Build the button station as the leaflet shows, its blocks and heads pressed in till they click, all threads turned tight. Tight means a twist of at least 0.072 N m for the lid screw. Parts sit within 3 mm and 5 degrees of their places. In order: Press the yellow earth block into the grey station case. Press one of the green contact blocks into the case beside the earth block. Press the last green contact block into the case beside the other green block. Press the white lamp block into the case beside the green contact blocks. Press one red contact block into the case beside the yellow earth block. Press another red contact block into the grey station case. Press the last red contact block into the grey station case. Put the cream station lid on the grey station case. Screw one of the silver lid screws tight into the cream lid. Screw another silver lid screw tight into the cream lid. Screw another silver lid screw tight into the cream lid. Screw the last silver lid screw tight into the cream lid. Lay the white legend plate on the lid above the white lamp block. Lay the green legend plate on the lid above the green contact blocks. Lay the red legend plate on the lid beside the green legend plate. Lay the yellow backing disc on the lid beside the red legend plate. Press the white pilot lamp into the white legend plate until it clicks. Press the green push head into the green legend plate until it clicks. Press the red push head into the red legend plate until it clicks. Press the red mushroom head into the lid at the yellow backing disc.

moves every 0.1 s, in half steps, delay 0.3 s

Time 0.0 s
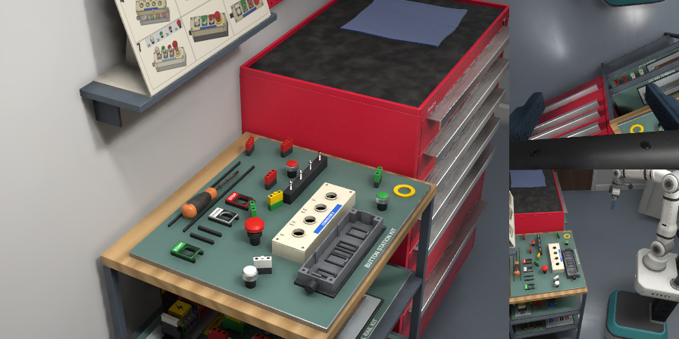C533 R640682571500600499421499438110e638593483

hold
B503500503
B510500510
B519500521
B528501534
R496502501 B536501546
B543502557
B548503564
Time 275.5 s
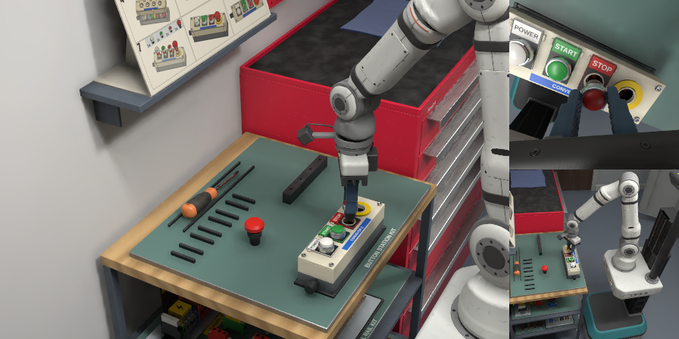C533 R539722558500600500500500600027e581594511

R498516500
R498518500
R500516500
R500518500
R500520500
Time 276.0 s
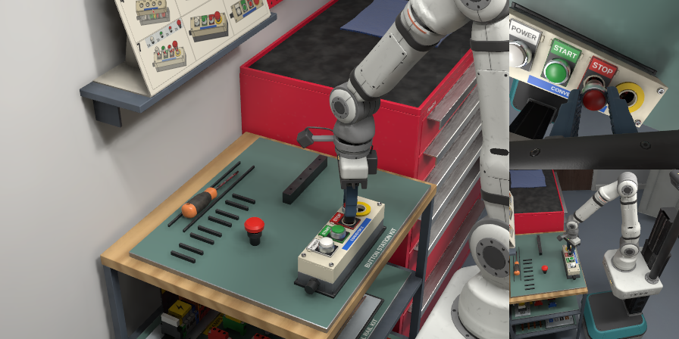C533 R539724558500600500500500600027e579594513

R500520500
R500516500
R500516500
R500516500
R500526500
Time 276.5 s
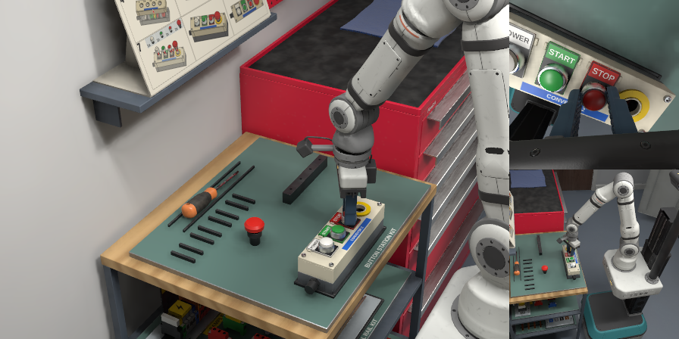C533 R539729558500600500500500600027e576596517

R500534500
R500534500
R500528500
R500510500
R502494500
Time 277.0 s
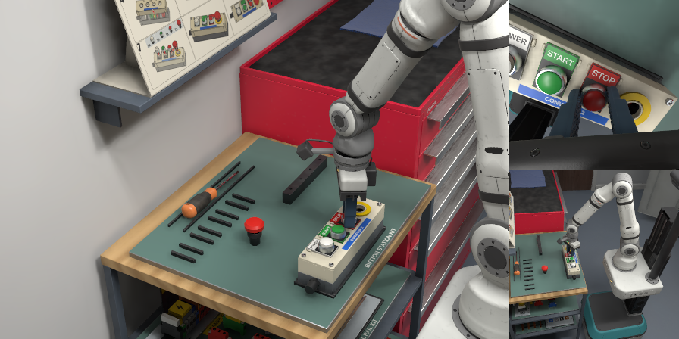C533 R539730558500600500500500600028e575596518

R502492500
hold
R500492498
hold
hold
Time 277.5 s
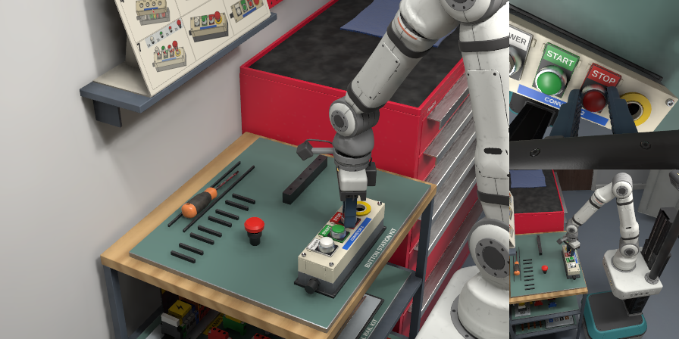C533 R539730559500600500500500600027e576596517

R502500500
R500506500498502500510
R500506500498500500509
R500504498
hold
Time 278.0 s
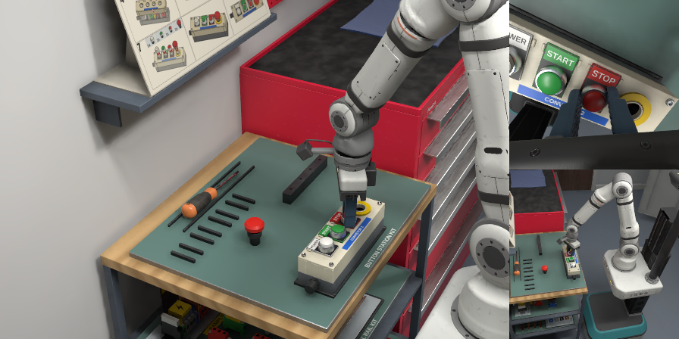C533 R539730559500600500500500600027e575596517

R500500498500502500500
R500482498
R494462499500500500515
R471466505
R443484507
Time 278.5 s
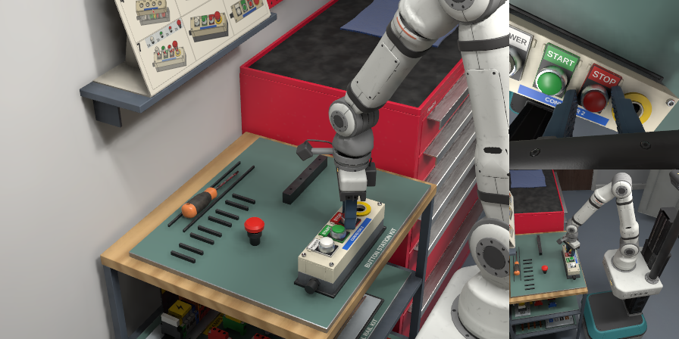C533 R539729558500600500500500600036e576596516

R414504512
R398514512
R392518511
R392520511
R394518511
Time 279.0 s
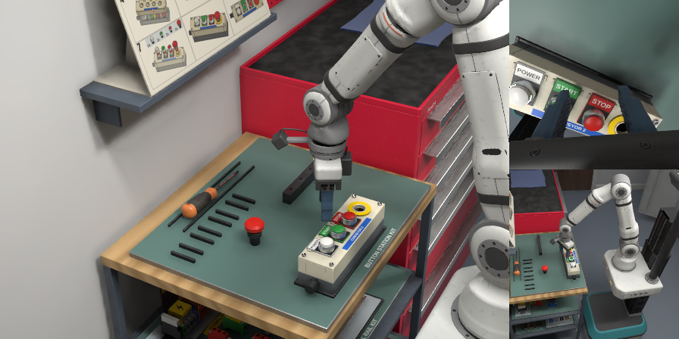C533 R522726560501600500500500600051e569598519

R402518512
R424514509
R451508506
R477502503
hold
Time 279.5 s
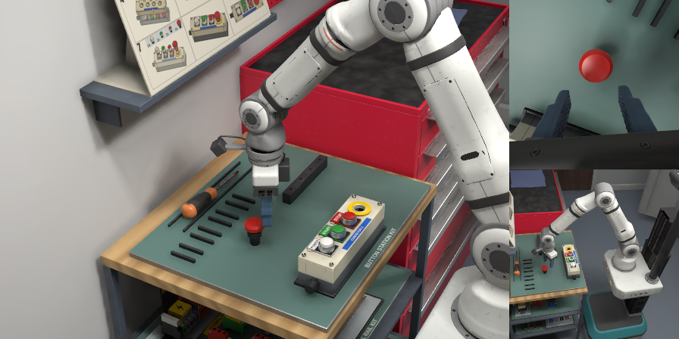C533 R496731563501600500500500600051e551607525

hold
hold
hold
R502516500
R504532502500500502500
R502536502
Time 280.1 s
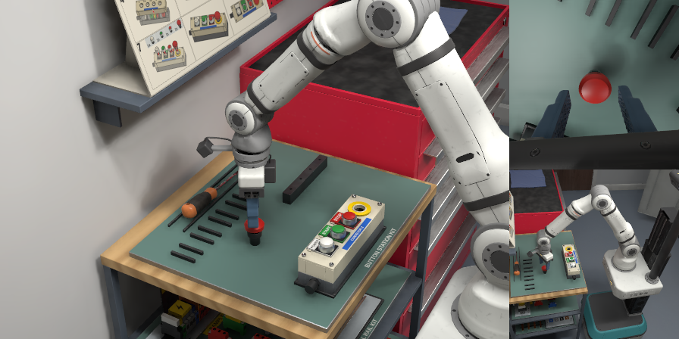C533 R493731564500600500500500600051e549608526

R502530500
R500516498
hold
R500500500
R500500500500500500460
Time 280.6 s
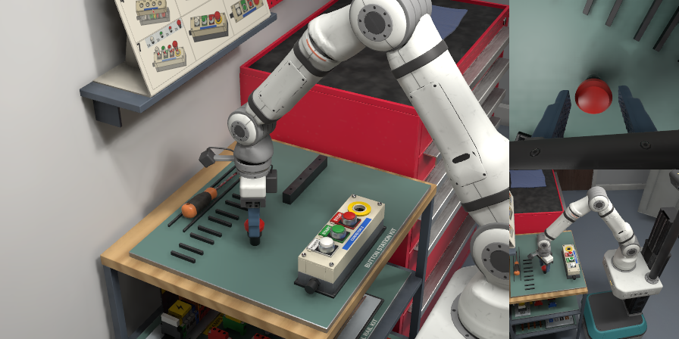C533 R493738564500600500500500600051e546611528

R500500500500500500460
R500500500500502500460
R502500500500500500460
R502500500500500500490
R500500500500500500490
R500496500500500500490
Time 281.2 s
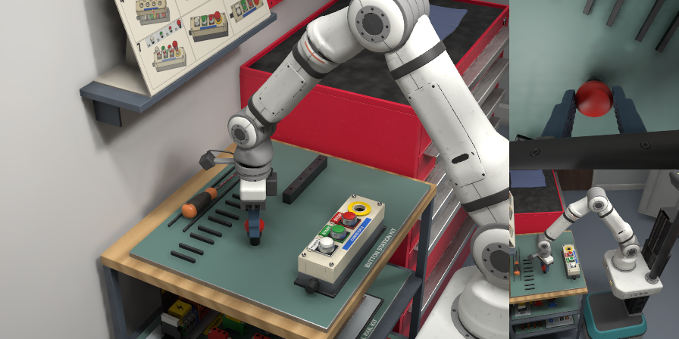C533 R493738564499600500501500600038e546611528

R500484500
R506470501
R532464502
R560464505
R586462509
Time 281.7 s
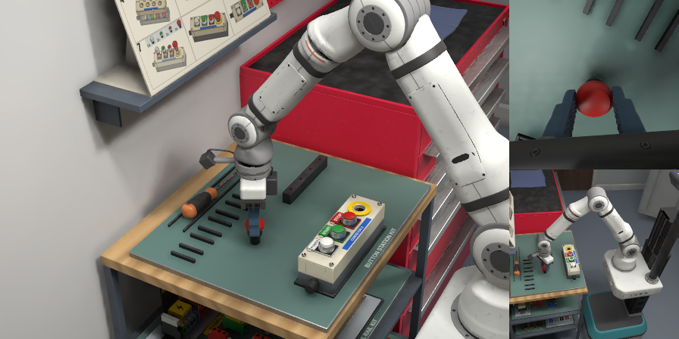C533 R493736564499600500500500600037e548610527

R600460508500500498500
R606460509
R608460509
R608460509
R606462509
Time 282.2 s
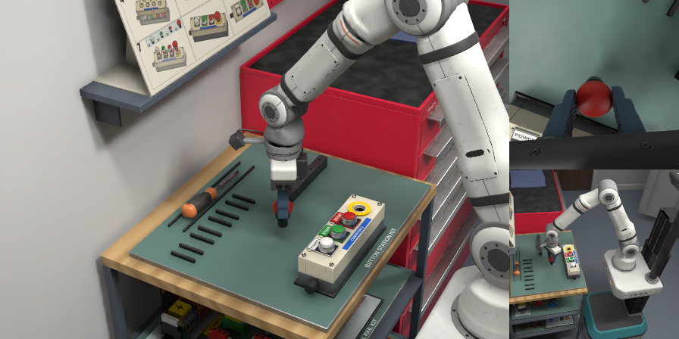C533 R513726566499600500501500600037e565600522

R596466508
R582476508
R556498505
R528518503
R508518503
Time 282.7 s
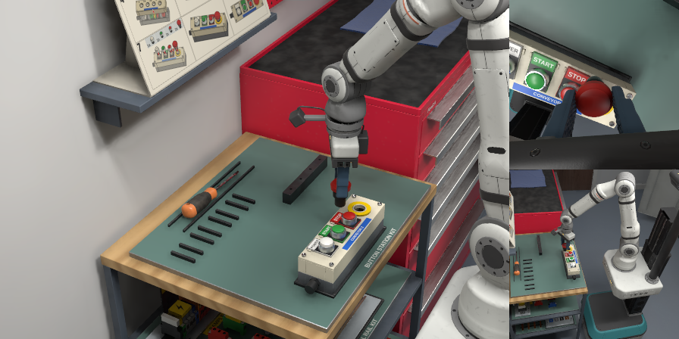C533 R540716568499600500501500600037e582594513

hold
hold
hold
R498506500
R498512502
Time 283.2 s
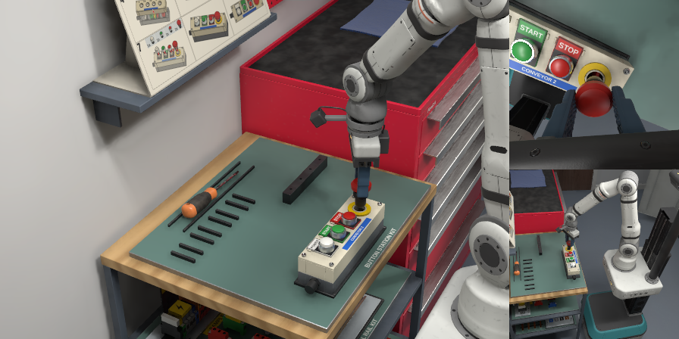C533 R545719569500600500500500600037e582594514

R498516502
R500516502
R500518500
R500520498
R500518500
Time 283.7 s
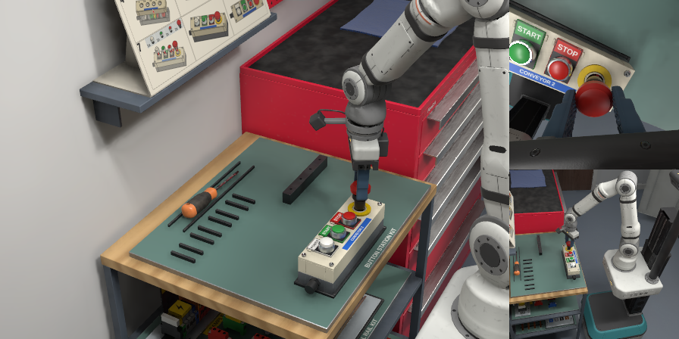C533 R545721569500600500500500600037e581595516

R500516500
R500516500500500500500
R500518500
R500520500
R500528500
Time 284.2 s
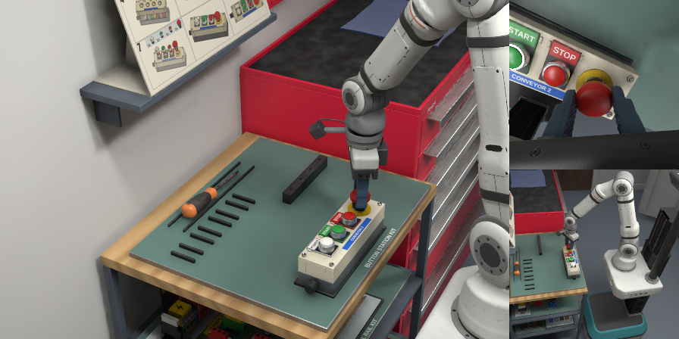C533 R545726569500600500500500600037e579596520

R500528498
R500526498
R500510498
R500494498
R500490498
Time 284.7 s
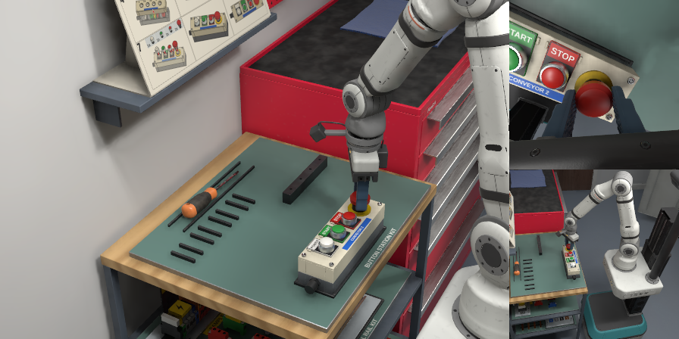C533 R545727569499600500500500600037e578596520

hold
hold
hold
R500500500
R500504500498500500510
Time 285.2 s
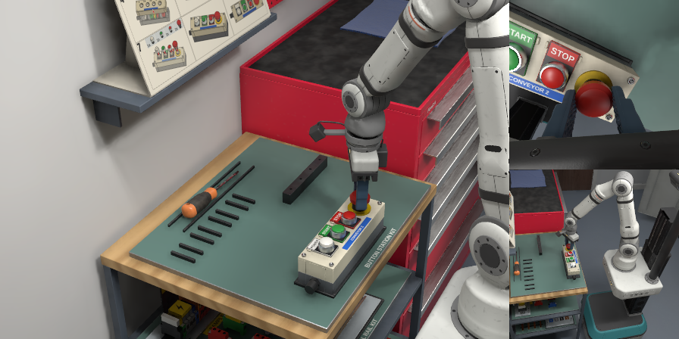C533 R545726569500600501500499600037e579596519

R500502500498500500509
hold
hold
R500496498
R500478498
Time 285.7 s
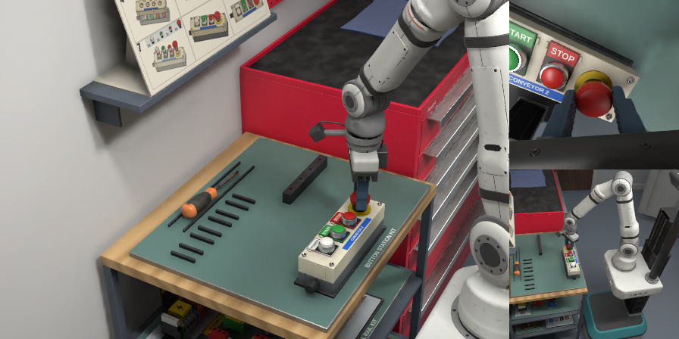C533 R545727569500600500500500600047e579596520

R500454498500498500540
R500430496500490500540
R501418492500478500540
R504430482500454500540
R505448474500430500540
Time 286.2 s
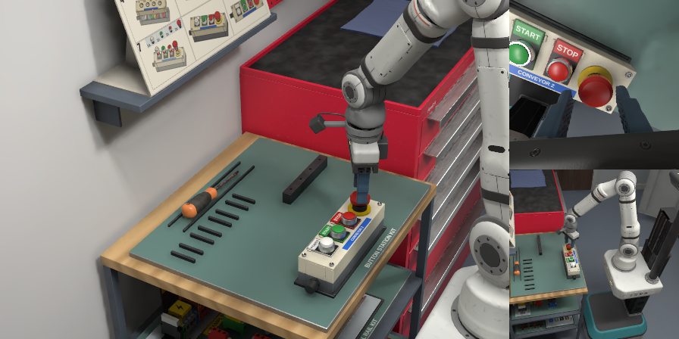C533 R545718568500600500497500600053e583594513

R504466468500414498539
R504472466500406498500
R504476464500402498500
R504476464498402500500
R504478466498406500500
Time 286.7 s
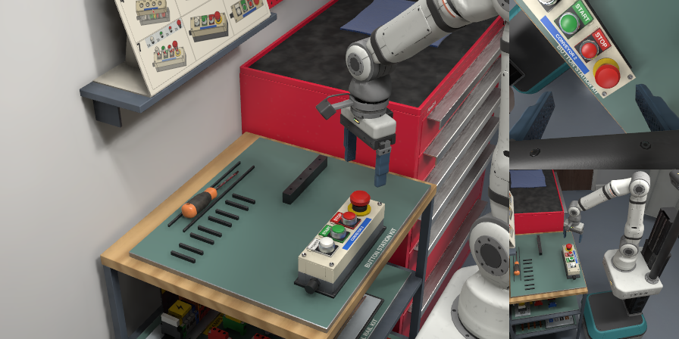C533 R546704562500600501438500578098e591591500

R504478468500412498500
R503484476500434498500
R502490484500458500500
R501496494500480500500
hold
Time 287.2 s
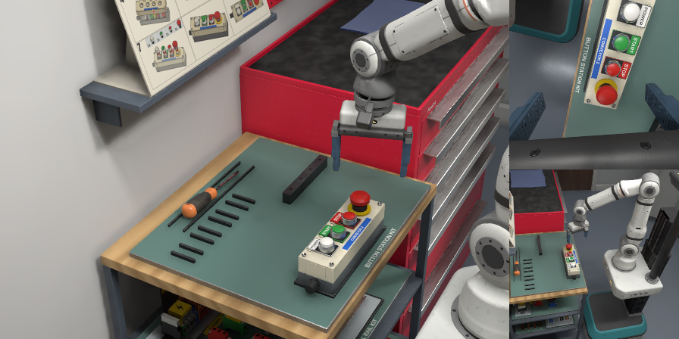C533 R547698553500600500400500510110e598591492

hold
R500500502498500500500
R500500500
hold
hold
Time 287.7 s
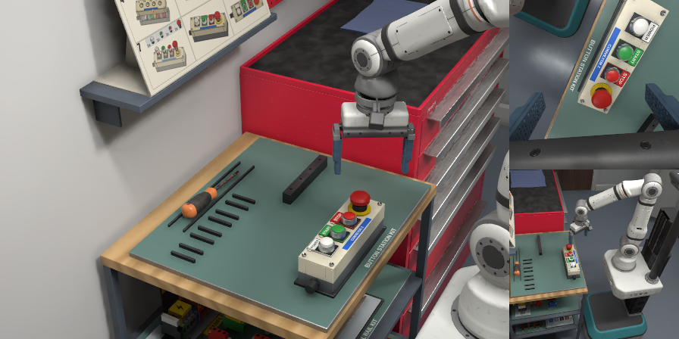C533 R547698552500600500400500500110e598591491

hold
hold
hold
hold
hold
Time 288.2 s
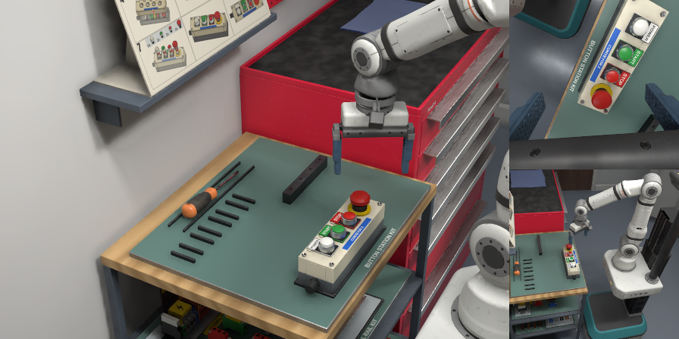C533 R547698552500600500400500500110e598591491

hold
hold
hold
hold
hold
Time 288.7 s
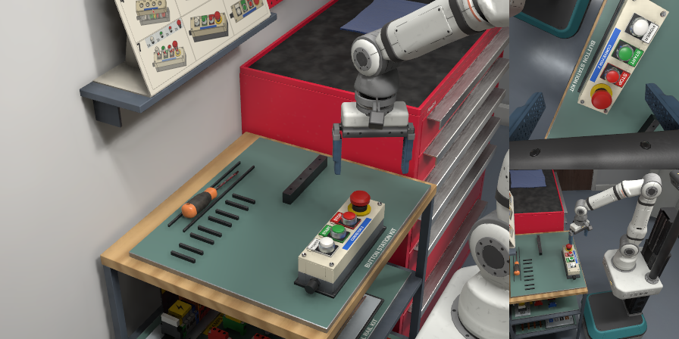C533 R547698552500600500400500500110e598591491

done
